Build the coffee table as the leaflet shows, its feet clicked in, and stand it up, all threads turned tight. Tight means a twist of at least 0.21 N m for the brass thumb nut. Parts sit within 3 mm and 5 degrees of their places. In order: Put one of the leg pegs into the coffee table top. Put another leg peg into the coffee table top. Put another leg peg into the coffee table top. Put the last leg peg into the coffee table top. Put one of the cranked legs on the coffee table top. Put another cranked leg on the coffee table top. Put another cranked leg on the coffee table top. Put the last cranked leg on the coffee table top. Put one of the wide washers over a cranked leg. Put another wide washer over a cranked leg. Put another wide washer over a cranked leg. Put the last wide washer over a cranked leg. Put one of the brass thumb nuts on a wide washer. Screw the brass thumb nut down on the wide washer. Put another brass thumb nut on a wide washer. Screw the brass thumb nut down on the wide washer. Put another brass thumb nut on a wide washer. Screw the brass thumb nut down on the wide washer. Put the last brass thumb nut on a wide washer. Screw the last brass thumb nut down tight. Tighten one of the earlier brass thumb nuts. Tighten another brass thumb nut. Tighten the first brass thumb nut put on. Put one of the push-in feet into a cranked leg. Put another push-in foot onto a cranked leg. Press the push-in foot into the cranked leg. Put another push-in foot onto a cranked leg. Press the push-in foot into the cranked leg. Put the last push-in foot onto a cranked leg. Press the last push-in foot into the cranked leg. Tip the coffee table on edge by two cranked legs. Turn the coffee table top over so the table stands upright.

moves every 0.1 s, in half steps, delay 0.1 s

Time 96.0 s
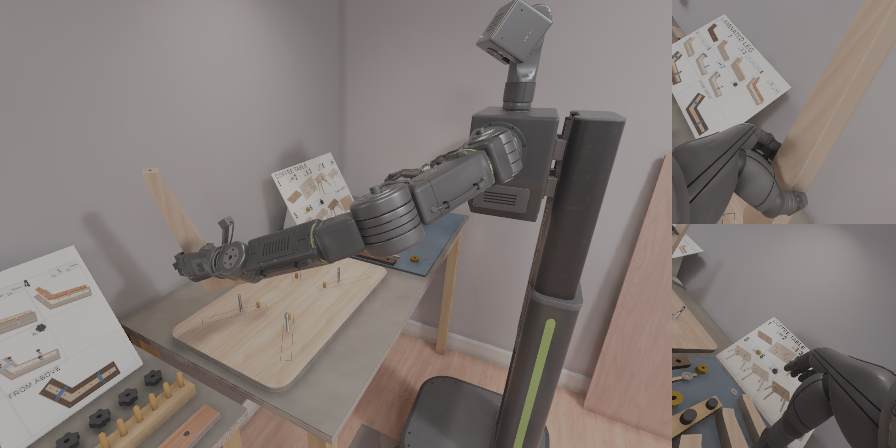C523 R559604569449585511417448519081t513490603i518589604m503590605r489590602l476588586e663547578 L417595434472523593591476533043t514488604i516433605m503433605r489433603l477438592e512553374

L453538517481494484500
R499498496 L472536504490494492500
L489528496
Lt501469491
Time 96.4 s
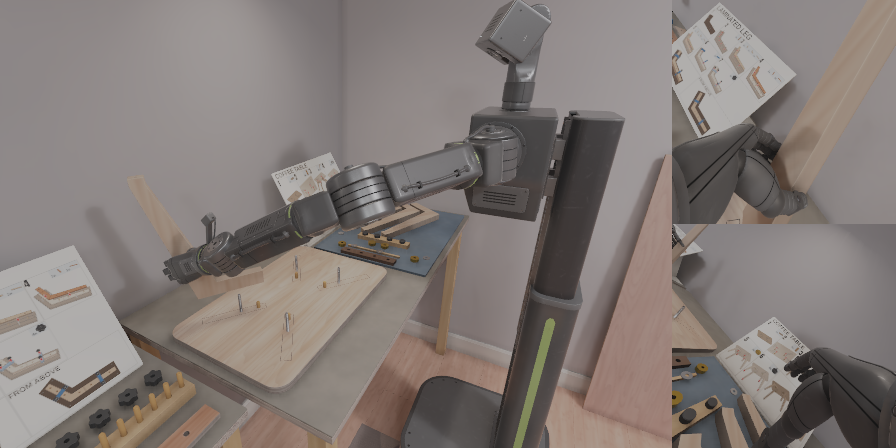C523 R559604569449585511417448519081t513490603i518589604m503590605r489590602l476588586e663547578 L411601436472532590589473538043t514488605i516433605m503433605r489433603l477438592e507551383

hold
hold
L494508499498502502500
L494512499495504503500
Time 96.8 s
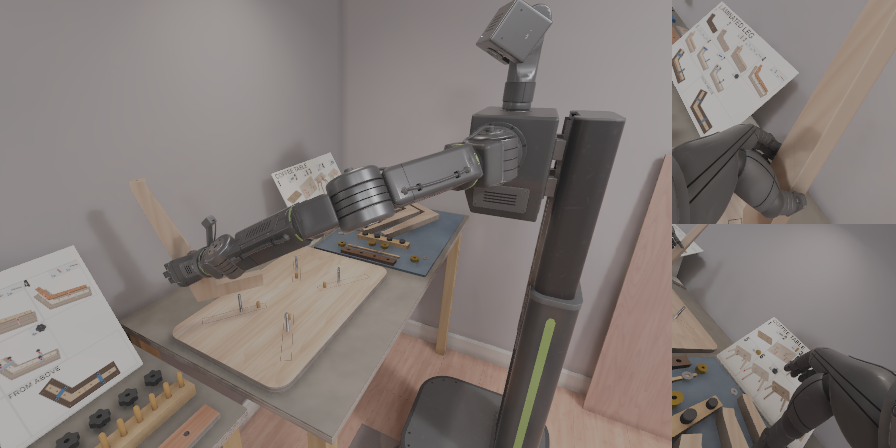C523 R559604569449585511417448519081t513490603i518589604m503590605r489590602l476588586e663547578 L411601436471532590588473538043t513488604i516433605m503433605r489433603l477438592e507551383

L495514497
L495512495
L495510495
L495510497
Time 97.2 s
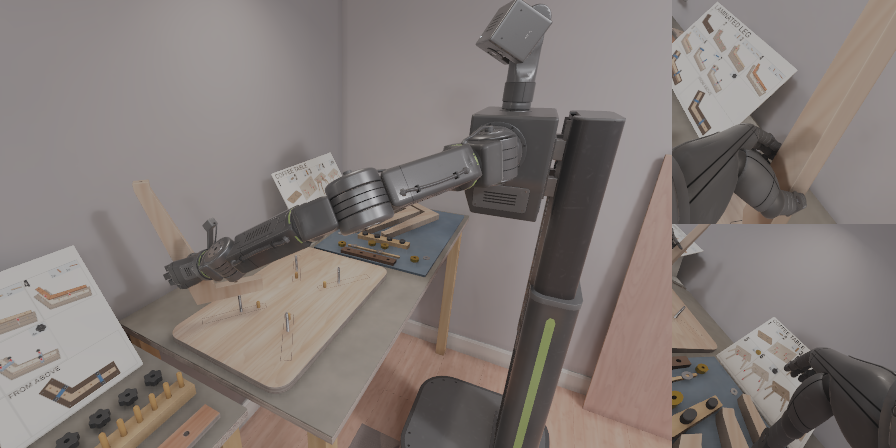C523 R559604569449585511417448519081t513490603i518589604m503590605r489590602l476588586e663547578 L411603436472534590589475537043t513488604i516433605m503433605r489433603l477438592e506553383

L495512497
L495512497
L495512497
L495512497
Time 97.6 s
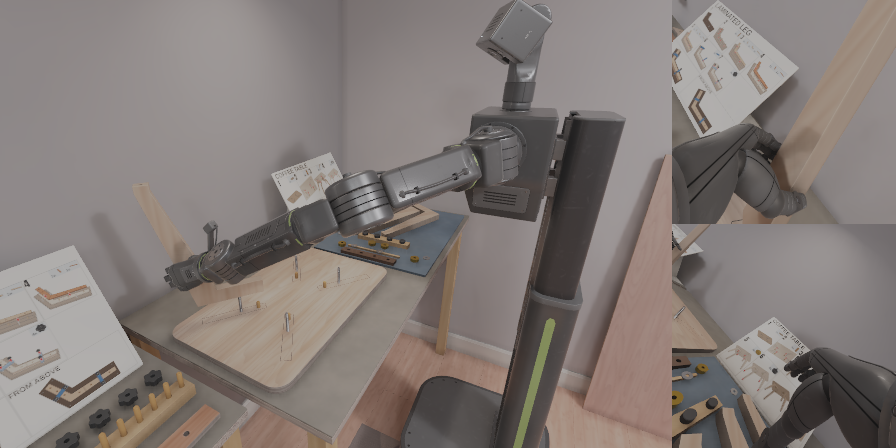C523 R559604569449585511417448519081t513490603i518589604m503590605r489590602l476588586e663547578 L411605436472534590589475537043t513488604i516433605m503433605r489433603l477438592e506554384

L495512495
L493512494
L493510494
hold
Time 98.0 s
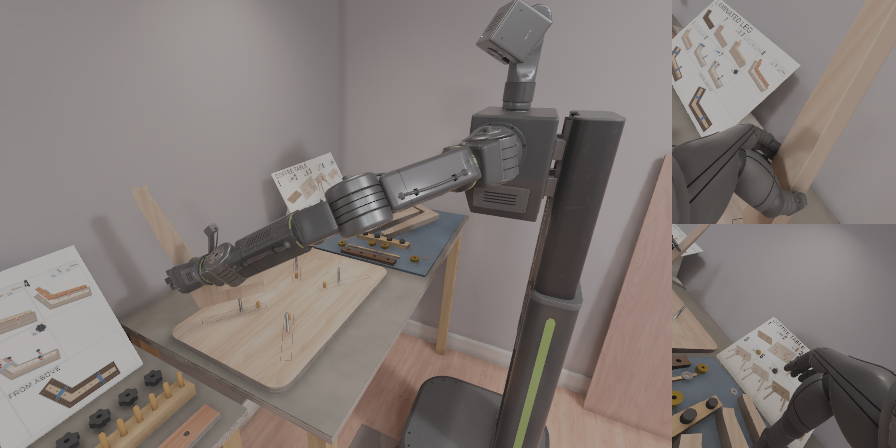C523 R559604569449585511417448519081t513490603i518589604m503590605r489590602l476588586e663547578 L411606437472534590589475537043t513488604i516433605m503433605r489433603l477438592e506555385

hold
Lt500469492m501511498r501505499
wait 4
L491502492
hold
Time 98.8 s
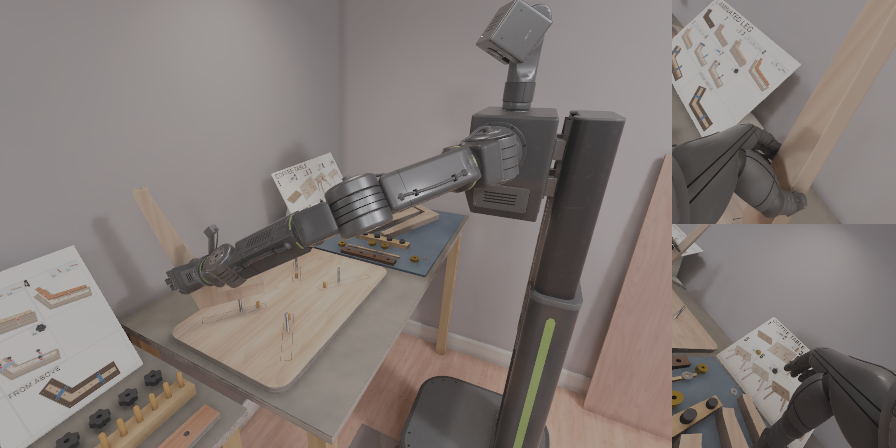C523 R559604569449585511417448519081t513490603i518589604m503590605r489590602l476588586e663547578 L411607436472534590589475537043t513489605i516434605m503433605r489433602l477438592e506555385

hold
hold
L493514494
L495526497
L495534497
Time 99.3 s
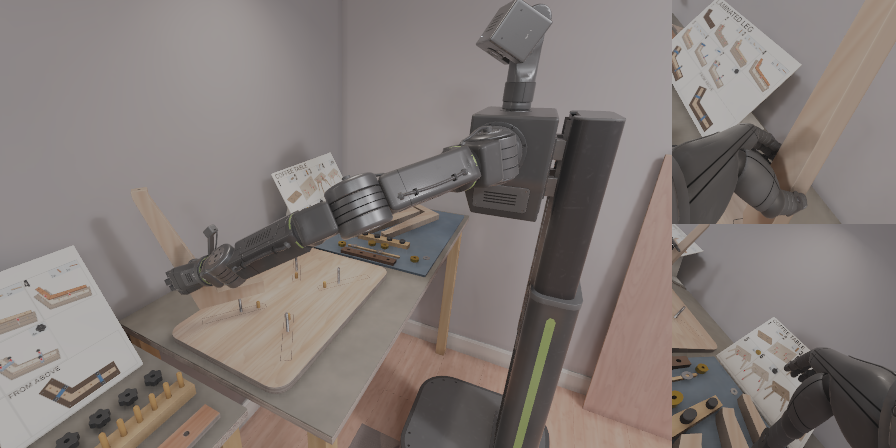C523 R559604569449585511417448519081t513490603i518589604m503590605r489590602l476588586e663547578 L411607436472534590589475537043t513489605i516433605m503433605r489433602l477438592e506555385

L495536497
L495538497
L493538494
L493538494
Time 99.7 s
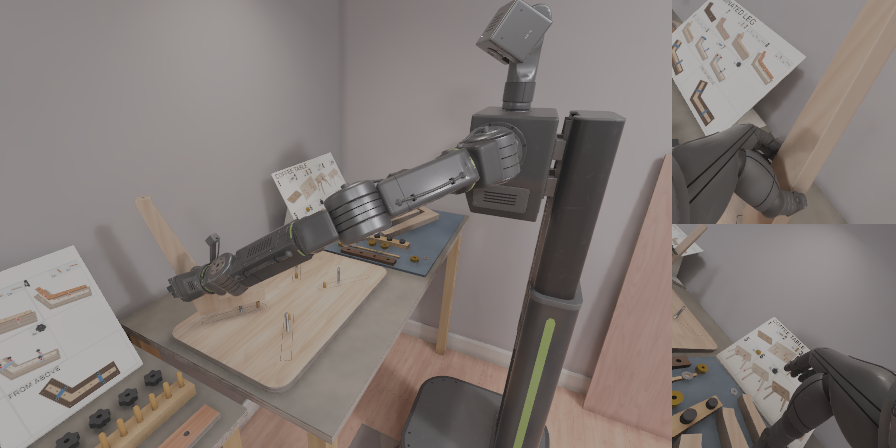C523 R559604569449585511417448519081t513490603i518589604m503590605r489590602l476588586e663547578 L412612436472534590589475537043t513489605i516434605m503433605r489433602l477438592e506559387

L493536494
L491528494
L491516494500498500500
hold
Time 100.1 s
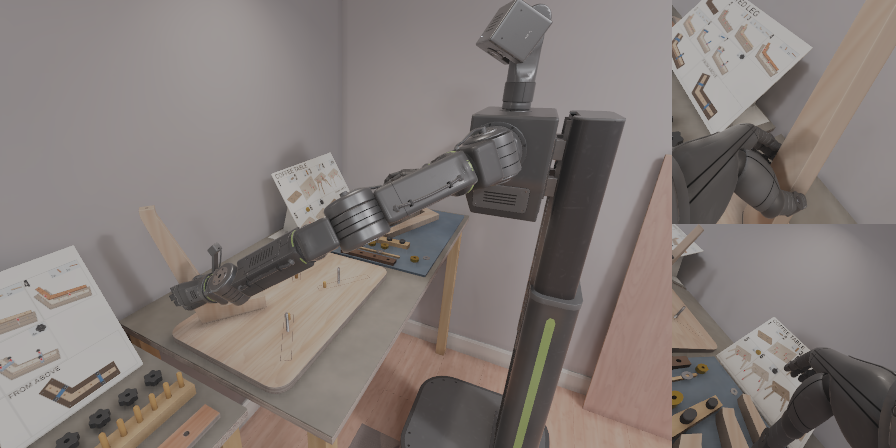C523 R559604569449585511417448519081t513490603i518589604m503590605r489590602l476588586e663547578 L412618436472534590589475537043t513489605i516434605m503433605r489433602l477438592e506563389

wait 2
Lt500476495i501512498m501508498r500503500
Lt500492499i500504499m500503499r500501500
L491504496t500501500i500499500m500499500r500499500
Lt500501500m500499500r500499500l500498500
Lt500501500i500498500m500498500r500498500l500497500
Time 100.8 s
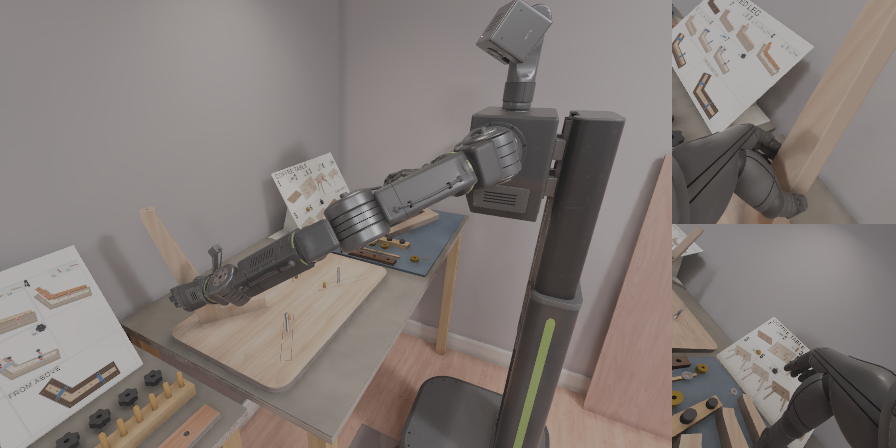C523 R559604569449585511417448519081t513490603i518589604m503590605r489590602l476588586e663547578 L412618436472534590589475538046t512491605i516432605m503432605r489432602l477438592e506564389

Lt500501500i500498500m500498500r500497500l500496500
Lt500506499i500494500m500495500r500494500l500493500
Lt500510500i500489501m500490500r500490500l501489499
Li501491500l501489499
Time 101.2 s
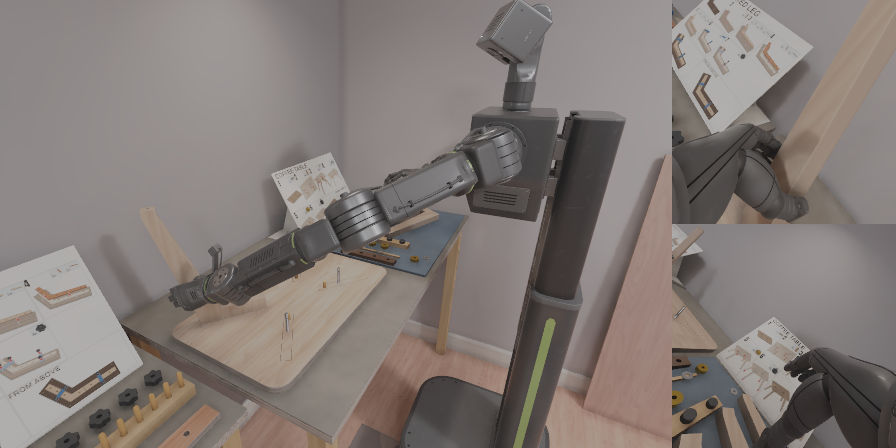C523 R559604569449585511417448519081t513490603i518589604m503590605r489590602l476588586e663547578 L412618436472534590589475538054t512494604i516428605m503428605r489427603l476431592e506564390

Lt500504500i501496500m500495500
Ll500496499
Ll500497499
hold
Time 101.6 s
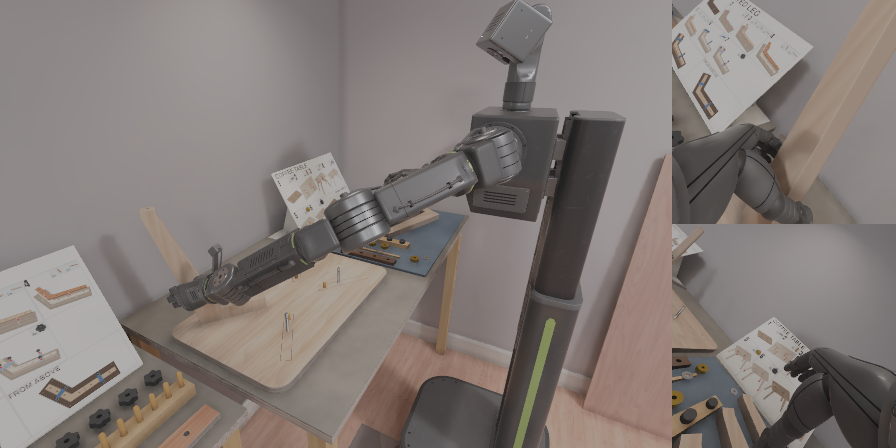C523 R559604569449585511417448519081t513490603i518589604m503590605r489590602l476588586e663547578 L412618436472534590589475538066t512500604i517421605m503421605r489421602l477422591e506564390

hold
L491504492
L496500479
L503494460
L511486441
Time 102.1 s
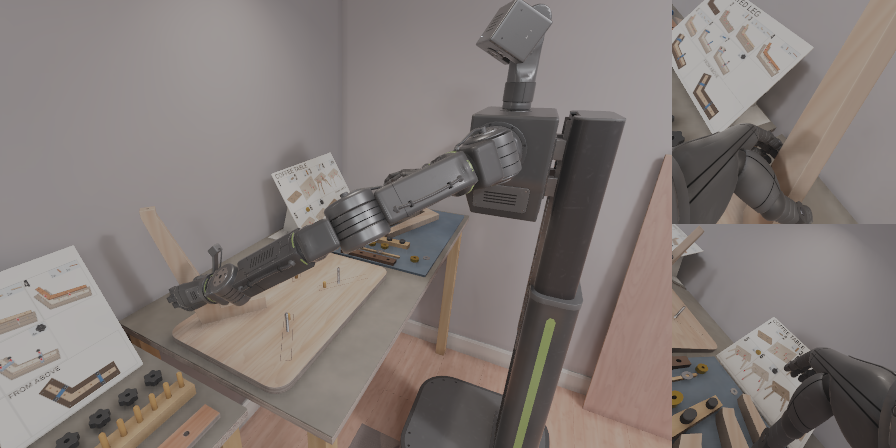C523 R559604569449585511417448519081t513490603i518589604m503590605r489590602l476588586e663547578 L412618436472534590589475538066t512500604i517421605m503421605r489421602l477420590e506563389

L523480431503504497500
L555480446513516486500
L586486471524530474500
L606496500530540466500
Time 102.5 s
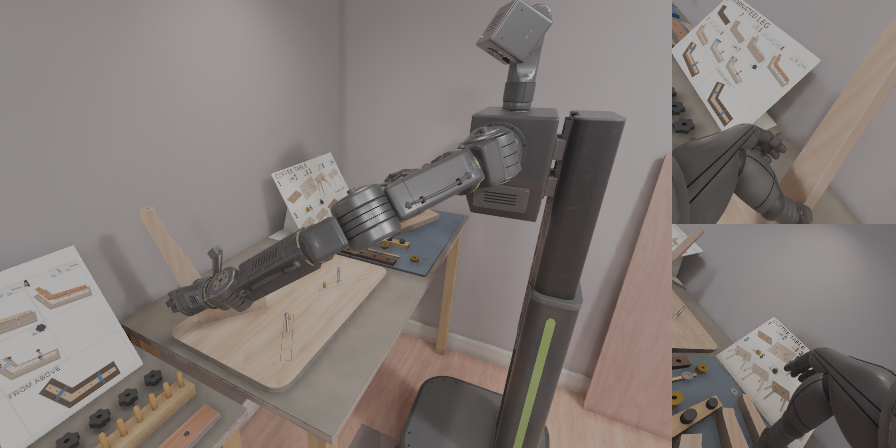C523 R559604569449585511417448519081t513490603i518589604m503590605r489590602l476588586e663547578 L417614427475533591590472535066t512500604i517421605m503421606r489421602l477420590e510558380

L609502524533546460500
L600504548535550461500
L587504570536552465500
L561500597533552472500
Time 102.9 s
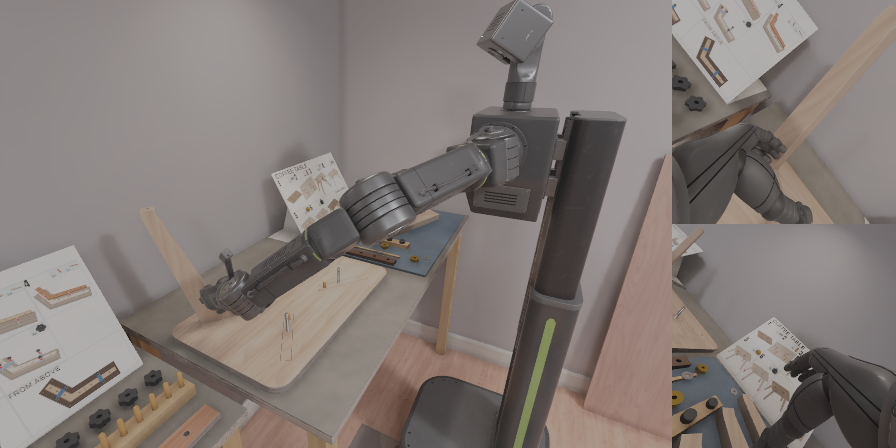C523 R559604569449585511417448519081t513490603i518589604m503590605r489590602l476588586e663547578 L436612430503518598587450506066t512500604i517421605m503421606r489421602l477420590e512553374

L537496623527550481500
L510494641516542491500
L494494650505534503500
L489494653493526513500
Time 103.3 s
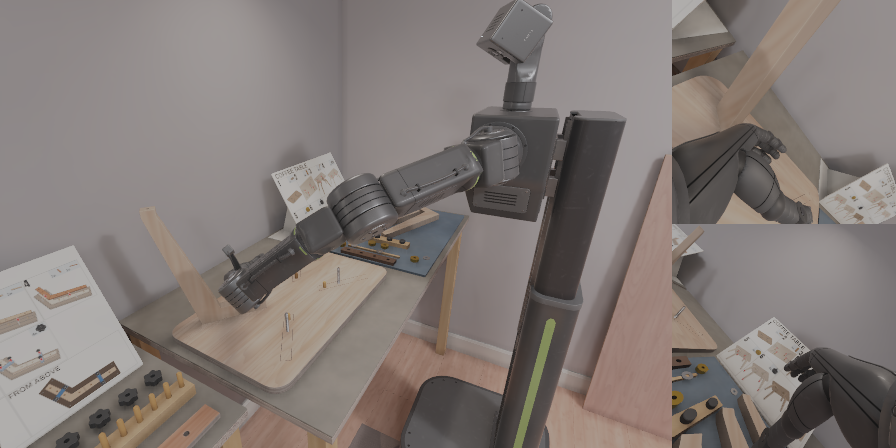C523 R559604569449585511417448519081t513490603i518589604m503590605r489590602l476588586e663547578 L446610453535499594576442471066t512500604i517421605m503421606r489421602l477420590e504557389

L496494653485518523500
L513496650475512531500e471448567
L534500644465508538500e476432554
L561504634458504542500e479412549
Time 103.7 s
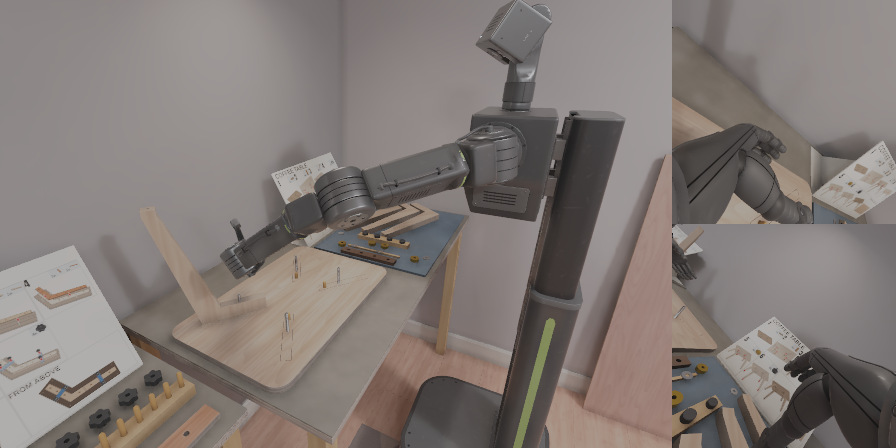C523 R559604569449585511417448519081t513490603i518589604m503590605r489590602l476588586e663547578 L446609476544511589579448467066t512500604i517421605m503421606r489421602l477420590e501555399

L584508622454500543500e487410550
L604514604450496544500
L622520590446494542500e493462541
Re526508483 L635524576446492540500e494508540
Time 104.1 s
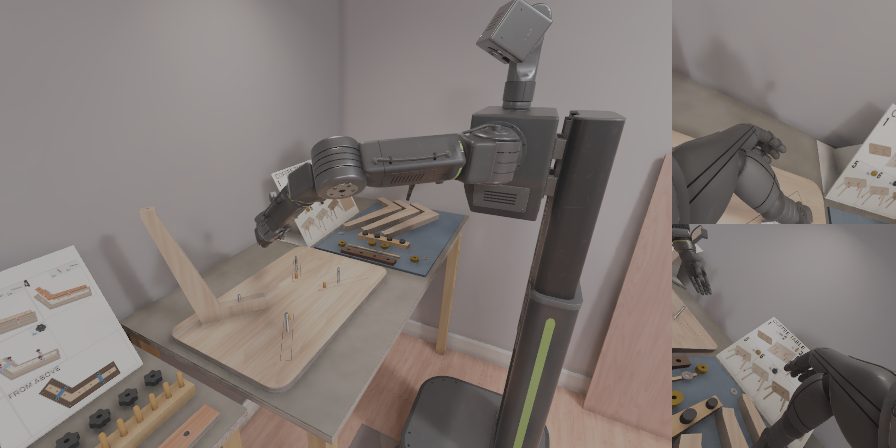C523 R559604569449585511417448518081t513490603i518589604m503590605r489590602l476588586e663546578 L458611498538544582590462478066t512500604i517421605m503421606r489421602l477420590e498543405

L643524568445494537500e493530562
L646520562447494536500
L647520558449492536500
L647522556450490534500e507494688
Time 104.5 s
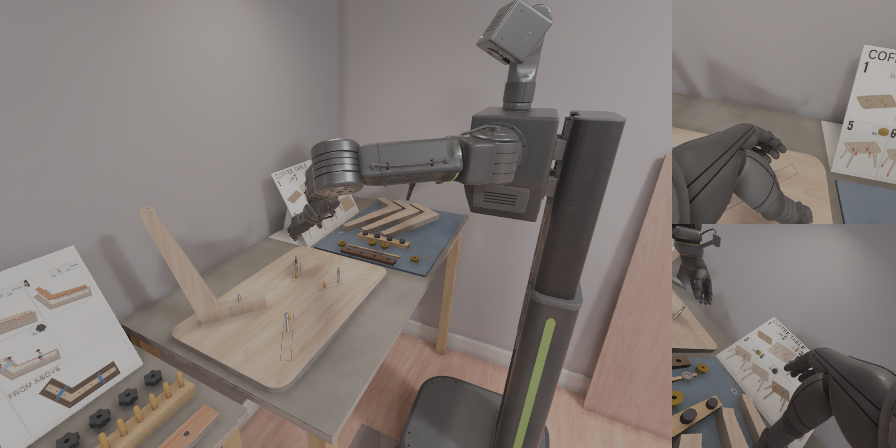C523 R559604569449585511417448519081t513490603i518589604m503590605r489590602l476588586e663547578 L481615511521574564598480492066t512500604i517421605m503421606r489421602l477420590e497545410

L641524549452490533500e524480710
L600518532466494523500e530476672
L552510513
hold
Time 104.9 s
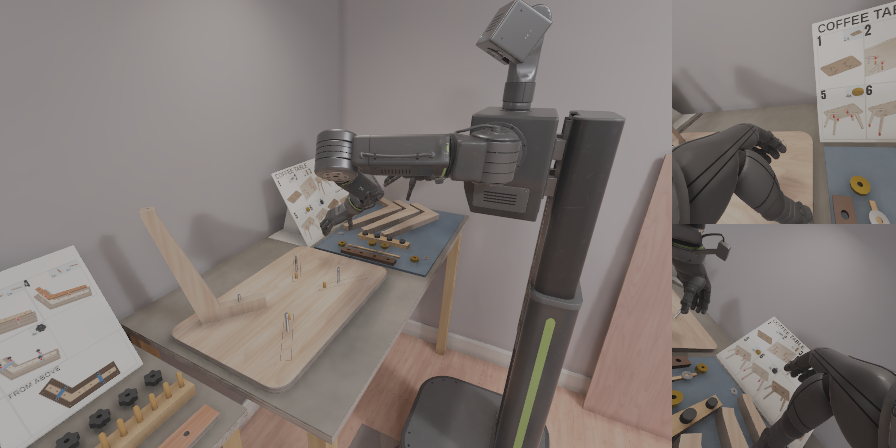C523 R559604569449585511417448519081t513490603i518589604m503590605r489590602l476588586e663547578 L504619519502591541600497500066t512500604i517421605m503421606r489421602l477420590e499543436

hold
L497502495
hold
hold
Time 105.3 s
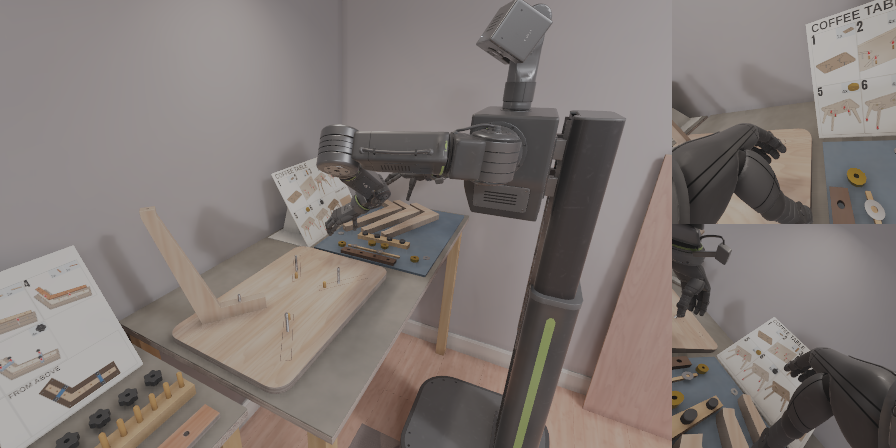C523 R559604568449585511417448519081t513490603i518589604m503590605r489590602l476588586e663547578 L506620520501592539600499500066t512500604i517421605m503421606r489421602l477420590e500542439

hold
L498502498
hold
hold
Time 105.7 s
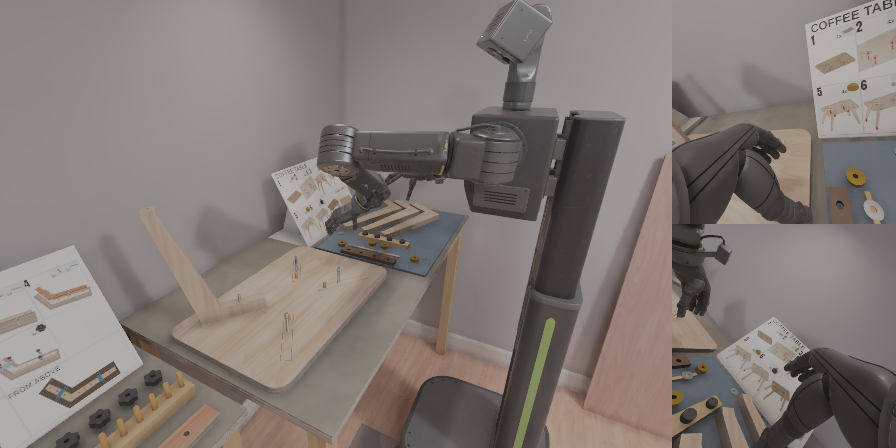C523 R559604569449585511417448519081t513490603i518589604m503590605r489590602l476588586e663547578 L506620520501592539600499500066t512500604i517421605m503421606r489421602l477420590e500542440

L498502498
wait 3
B500500498
B501500490
B502501479
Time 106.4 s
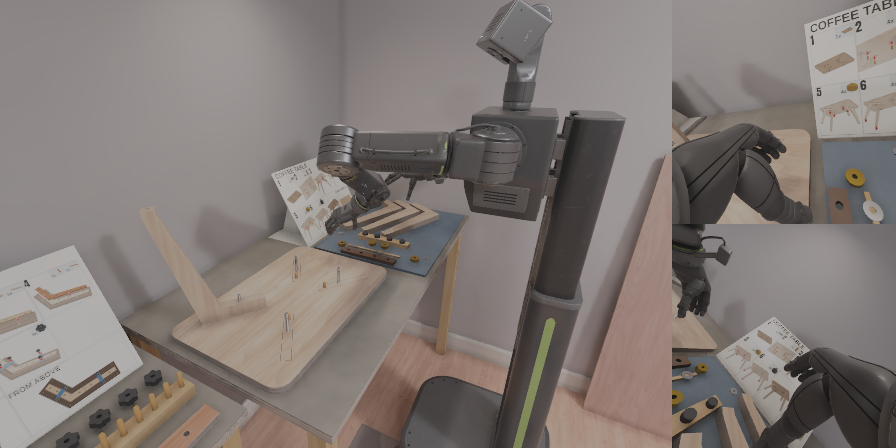C523 R559604569449585512417448519081t513490603i518589604m503590605r489590602l476588586e663547578 L506620521501592539600499500066t512500604i517421605m503421606r489421602l477420590e500542440

B504502468
B505502459
B506502450
B506502441
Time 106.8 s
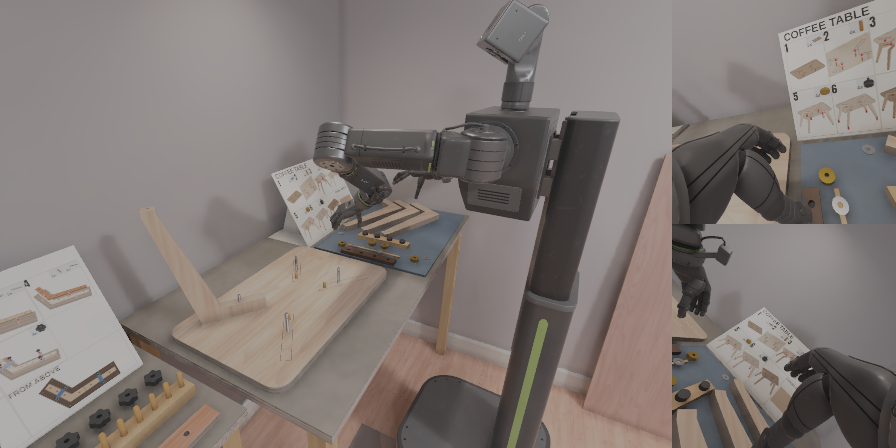C523 R570604575451585517419448528081t513490603i518589604m503590605r489590602l476588586e672547573 L512620532505592539599499489066t512500604i517421605m503421606r489421602l477420590e497542451

B507502434
B508503429
B508503425
B509503423
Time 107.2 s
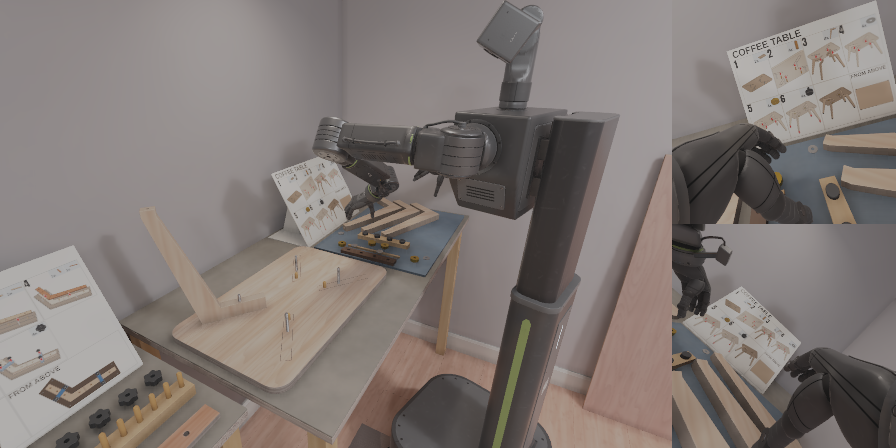C523 R592604582455585526427448544081t513490603i518589604m503590605r489590602l476588586e691547561 L526620553513592537595499469066t512500604i517421605m503421606r489421602l477420590e495542474

B509503422
B509503422
B508502424
B508503426
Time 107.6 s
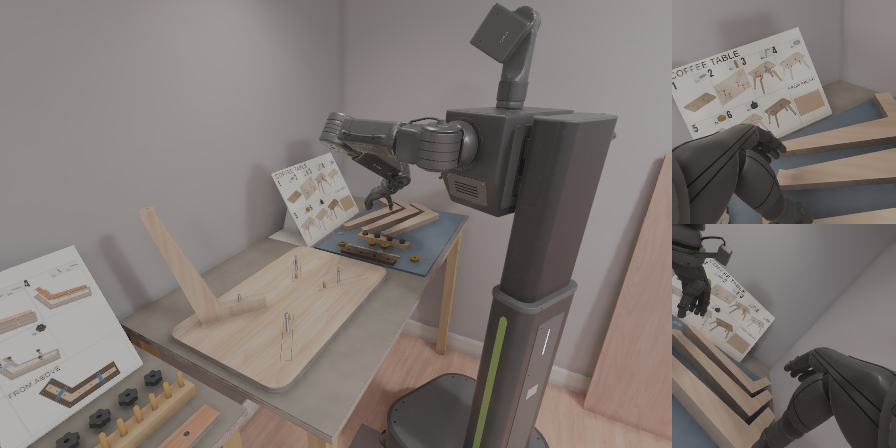C523 R617604586463585536439448560081t513490603i518589604m503590605r489590602l476588586e709547541 L547620572521592533585499448066t512500604i517421605m503421606r489421602l477420590e499542503

B506505430
B506504437
B505502447
B505501457
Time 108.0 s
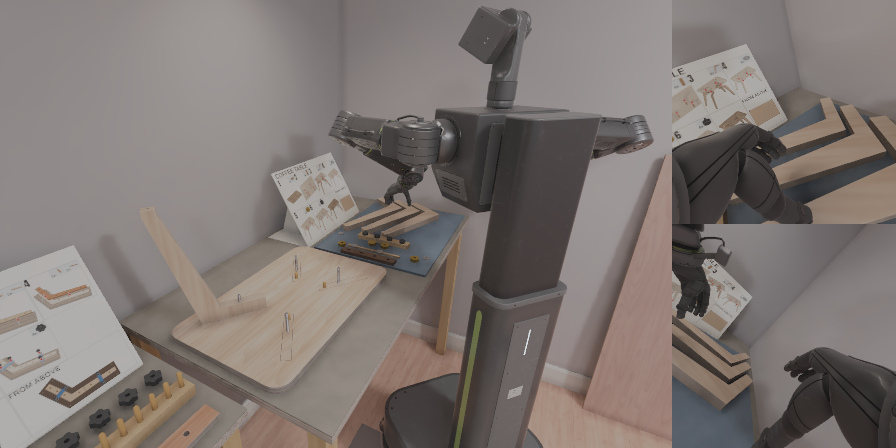C523 R640604583471585543452448571081t513490603i518589604m503590605r489590602l476588586e723547516 L568620584528592528573499432066t512500604i517421605m503421606r489421602l477420590e509542528

B504501467
R494504501 B504500476
B503500487
hold
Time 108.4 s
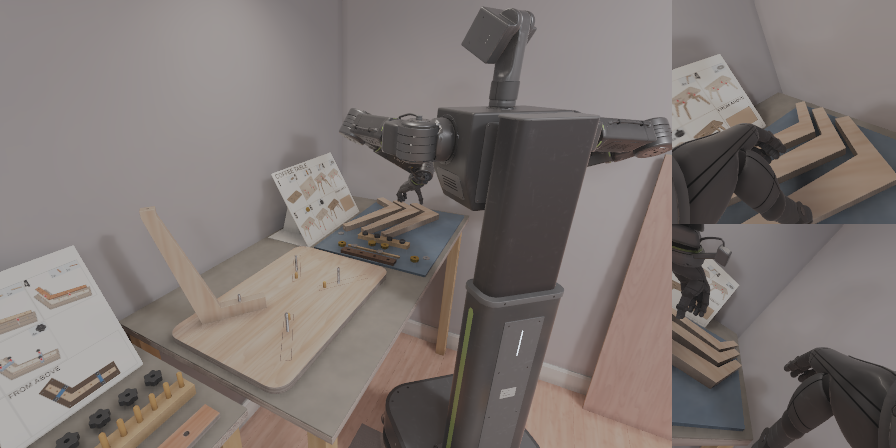C523 R650604581475585546459448575081t513490603i518589604m503590605r489590602l476588586e727547504 L579620588530592525566499425066t512500604i517421605m503421606r489421602l477420590e516542539

hold
hold
hold
hold
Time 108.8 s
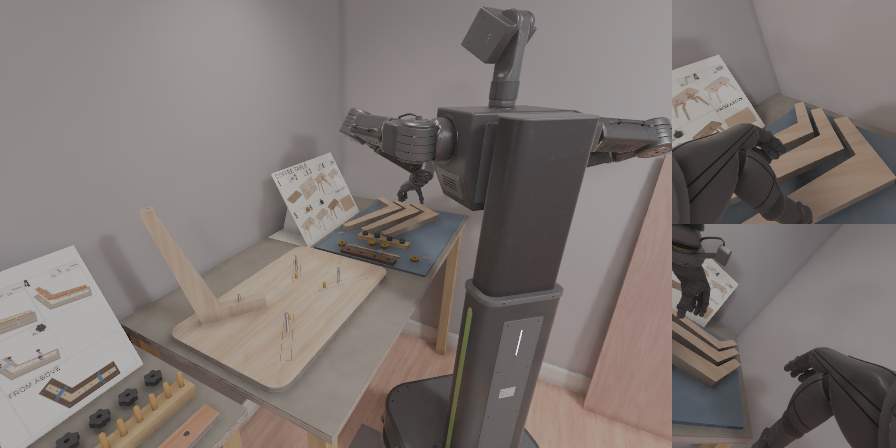C523 R651604580475585546459448575081t513490603i518589604m503590605r489590602l476588586e727547503 L579620588530592525566499425066t512500604i517421605m503421606r489421602l477420590e517542540

R498500498 L506526501
L515550507500498500500
L520570511
L520574512502496500500
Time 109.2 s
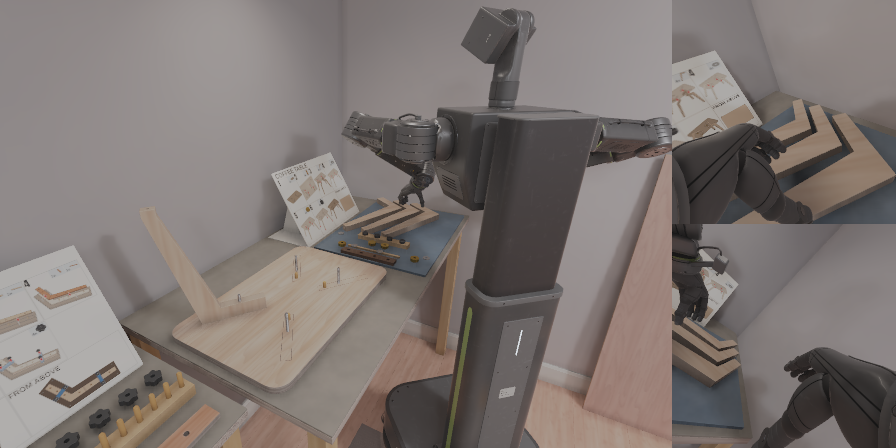C523 R651604580475585546459448575081t513490603i518589604m503590605r489590602l476588586e727547503 L581625589530592525566499425066t512500604i517421605m503421606r489421602l477420590e519545541

L520570512
L518564512
L514556511
L512548509
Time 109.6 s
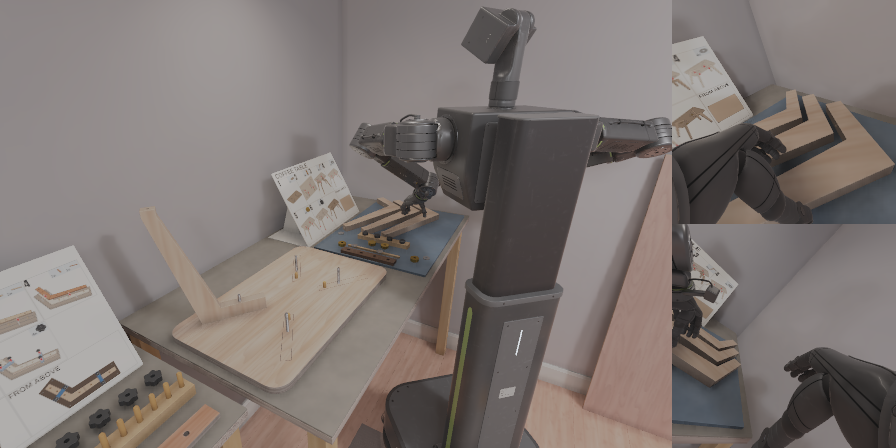C523 R651604580475585546459448575081t513490603i518589604m503590605r489590602l476588586e727547503 L585636592529592526568500426066t512500604i517421605m503421606r489421602l477420590e525554543

L510544508
L510540508
L505528503
hold
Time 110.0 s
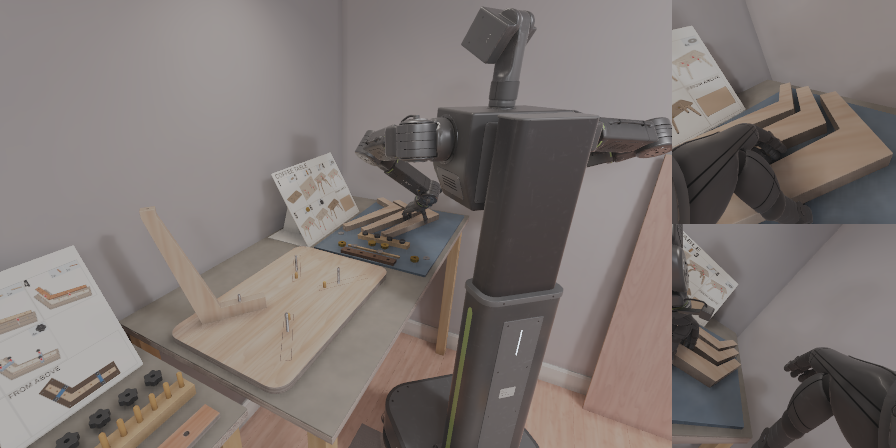C523 R651604580475585546459448575081t513490603i518589604m503590605r489590602l476588586e727547503 L587644594529592526568500426066t512500604i517421605m503421606r489421602l477420590e530560543

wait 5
L497502495r500501499
hold
hold
Lt500494500i500505500m500505500r500505500l500504502
Lr500506501
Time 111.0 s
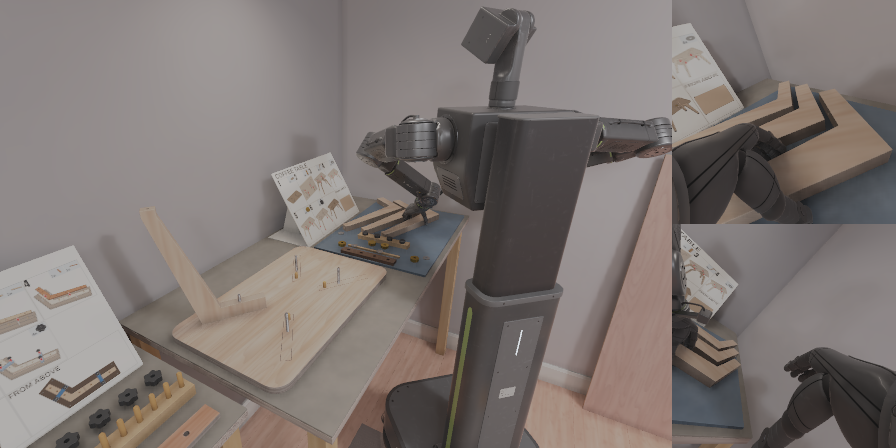C523 R651604580475585546459448575081t513490603i518589604m503590605r489590602l476588586e727547503 L587645594529592527568500426066t512500604i517421605m503422606r490422601l477420590e531561543

Lt500494500m500505500r500506501l500504502
Lt500494500i500504500m500505500r500506500l500505501
Lt500495500i500505500m500505500l500506500
Lt500495500m500505500r500505500
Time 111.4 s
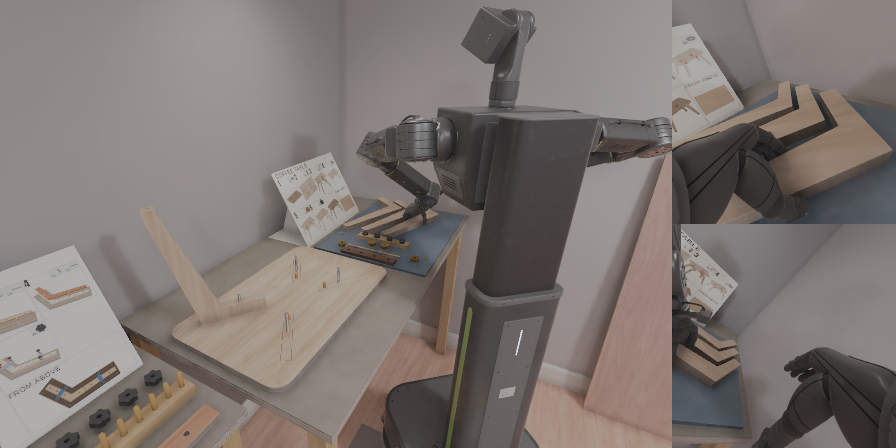C523 R651604580475585546459448575081t513490603i518589604m503590605r489590602l476588586e727547503 L587645594529592527568500426052t512492604i517428605m503428606r490429602l477427592e531561543

Lt500495500i500505500m500505500r500505500l500496499
Lt501500500i500505500m500505500r500505500
Lt500501500i500501500m500500499r499500500
Lt501488499i500504499m500502499r500501500l500501500
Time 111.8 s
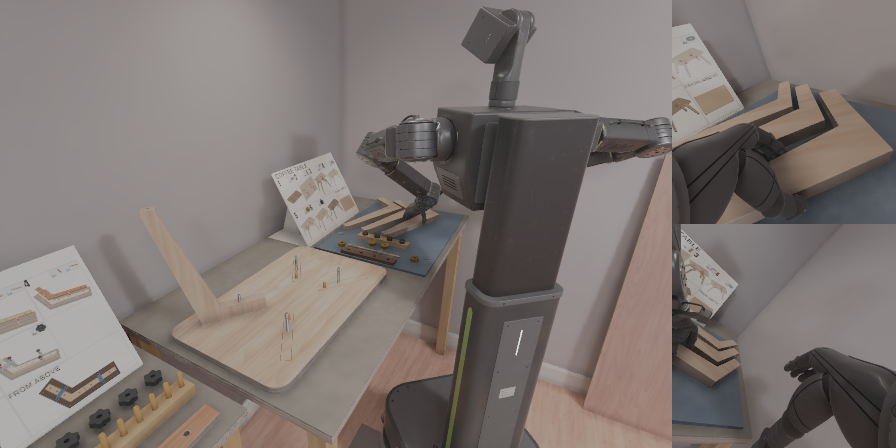C523 R651604580475585546459448575081t513490603i518589604m503590605r489590602l476588586e727547503 L587645594529592527568500426047t513492604i517433605m503433606r490433602l477424591e531561543

Lt501475496i500509499m500505499r500502500
Lt502468492i500514498m500509498r500503500l500502501
Li500515498r500504500
Lt502470492i500517497m500511498
hold
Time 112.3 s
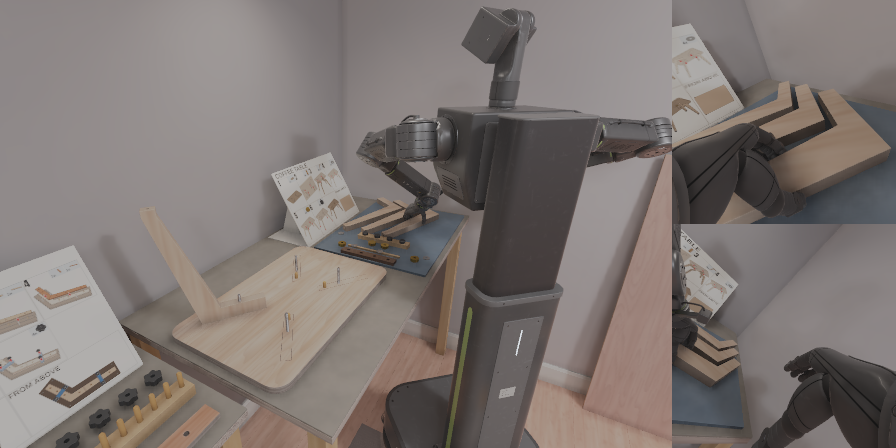C523 R651604580475585546459448575081t513490603i518589604m503590605r489590602l476588586e727547503 L587645594529592527568500426043t513488604i517432605m503432605r490432602l477426592e531561543

hold
Ll500499500
hold
L498498498
L500482498
L504462499
L508434500
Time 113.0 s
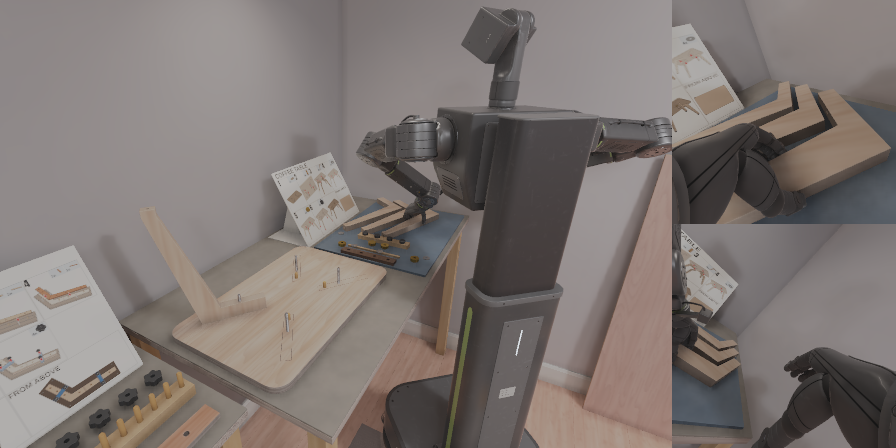C523 R651604580475585546459448575081t513490603i518589604m503590605r489590602l476588586e727547503 L587643594529592527568500426043t513488604i517432605m503433605r490433602l477426592e530560543

L504412499500498500500
L477402495494486490500
L443404488488472481500
L408418480480460471500e421448477
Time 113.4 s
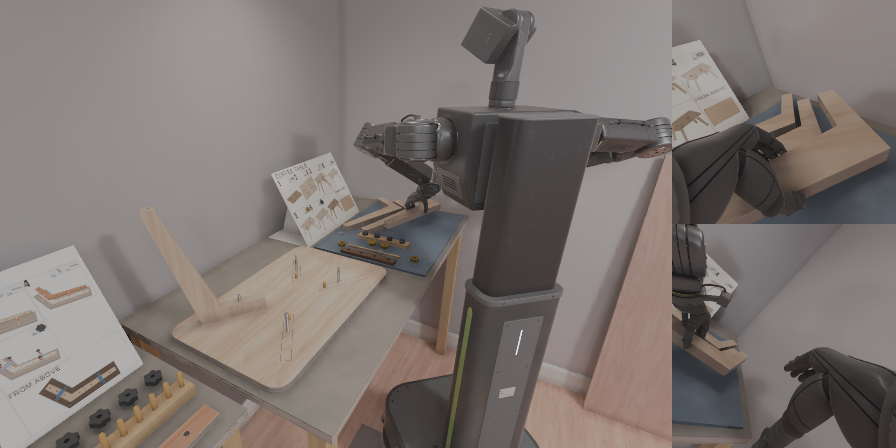C523 R651604580475585546459448575081t513490603i518589604m503590605r489590602l476588586e727547503 L588631595530592526569498428043t513488604i517432605m503433605r490433602l477426592e527553544

L389434472477452464500e410460464
L384444467476448460500e400472450
L388450461477448456500e404480442
L396452459477450454500
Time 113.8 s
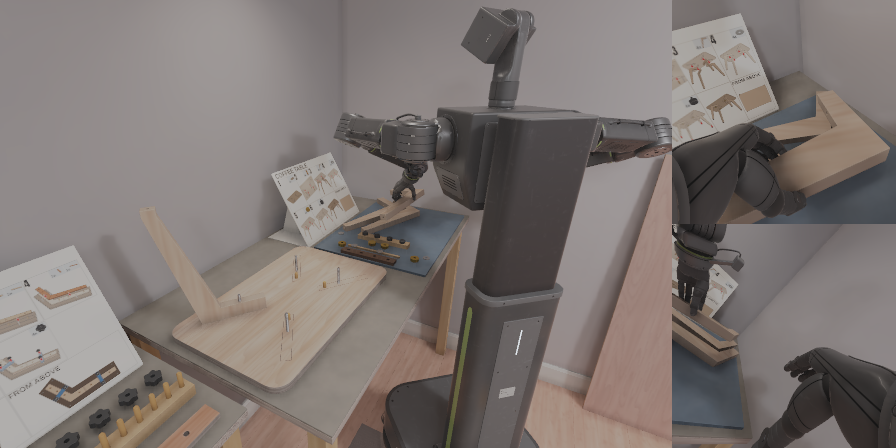C523 R651604580475585546459448575081t513490603i518589604m503590605r489590602l476588586e727547503 L572618591541588524583475450043t513488604i517432605m503433605r490433602l477426592e509544536

L405454457478452452500
L414454453480452451500
L421456450480452449500
L427458449483454447500
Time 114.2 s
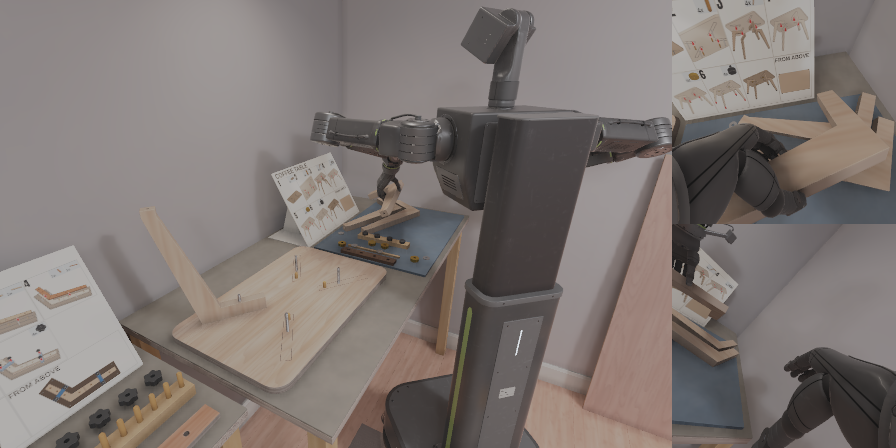C523 R651604580475585546459448575081t513490603i518589604m503590605r489590602l476588586e727547503 L556610584557578527582447479043t513488604i517432605m503432605r490433602l477426592e491542522

L433460449483456445500
L439464450484456443500
L441466450484456441500
L445468453486456442500
